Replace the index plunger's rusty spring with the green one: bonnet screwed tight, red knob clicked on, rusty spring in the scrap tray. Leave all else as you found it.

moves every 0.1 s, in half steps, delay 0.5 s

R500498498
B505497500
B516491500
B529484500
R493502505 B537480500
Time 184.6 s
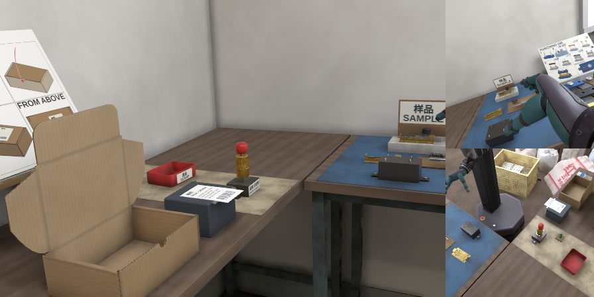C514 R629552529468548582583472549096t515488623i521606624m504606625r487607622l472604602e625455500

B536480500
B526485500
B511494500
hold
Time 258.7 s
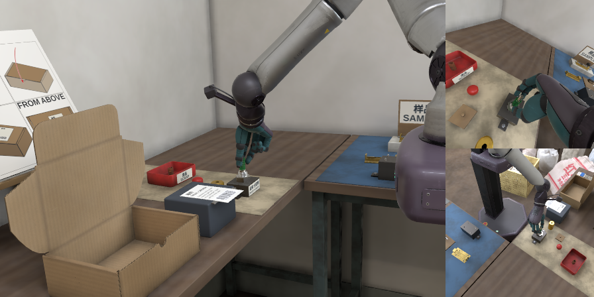C514 R507583551475596511540500592023t514528624i524566625m506566625r490541566l479539560e573473508

R502482500t501491500i500509500m500509500e456470451
R502470498e479472461
R502454500e502470470
R501444496500496500500
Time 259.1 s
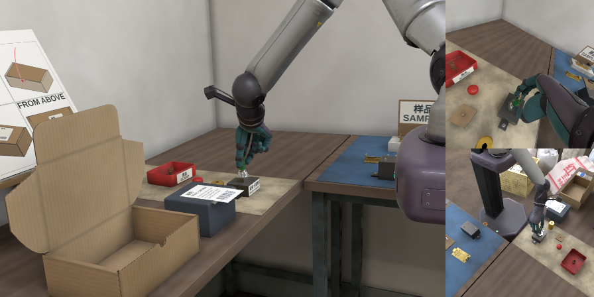C514 R507584551475596511540500592023t514528624i524566625m506566625r490541566l479539560e563466500

R492444488503474496500
R482452476504448491500
R474466467506428489500
R470476464507418487500
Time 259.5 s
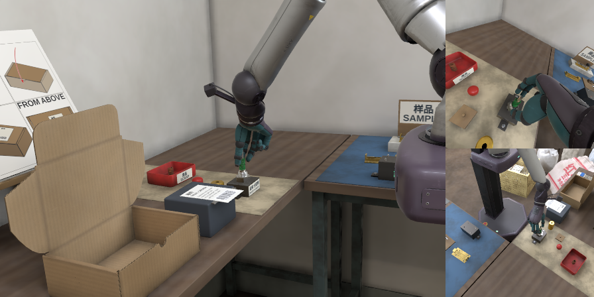C514 R506580551475596511540500592041t515519624i524574625m506575625r490541566l479539560e558461492

R471484462507416487500
R472486464507414487500
R472490464507414487500
R472494464507414487500
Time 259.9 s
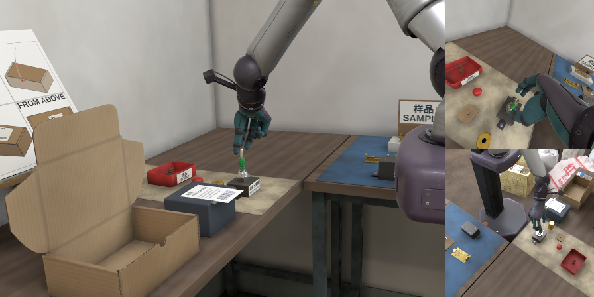C514 R504572549476597507518497598041t515519624i524575625m506575625r490541566l479539560e563455488

R474500465506416489500
R474508467506416489500
R475518469506416489500
R479526472507414487500
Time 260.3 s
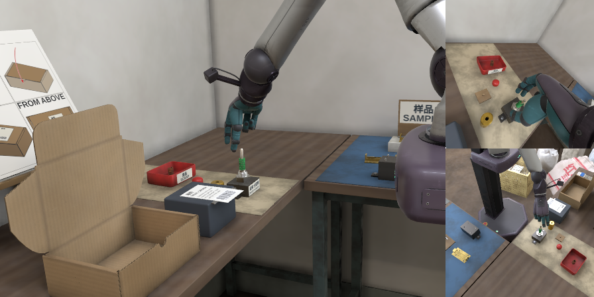C514 R500570543481598501476494597041t515519624i524575625m506575625r490541566l479539560e566452486

R480536474507414487500
R484544479506416489500e499546549
R489552484506428491500
R494558489505444493500
